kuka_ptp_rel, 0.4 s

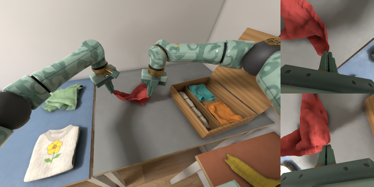R joints 105 37 -103 91 -107 87 43, 544 -164 102, 0 14 -99, -27 -95 -13, 2. L joints 89 6 -74 57 113 -110 -67, 605 21 107, 0 -14 -99, -47 87 -12, 2. Torso joints 267. Base. Head -14 46. Camera 175 -20 503, 68 -17 -72, -25 -97 0

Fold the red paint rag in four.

R: PTP_REL {A1 1.73, A2 0.50, A3 0.06, A4 0.11, A5 1.32, A6 -0.23, A7 4.56}
R: GRIP(4.3)
L: PTP_REL {A1 1.53, A2 1.20, A3 -0.22, A4 1.85, A5 1.71, A6 -0.52, A7 6.19}
L: GRIP(4.1)
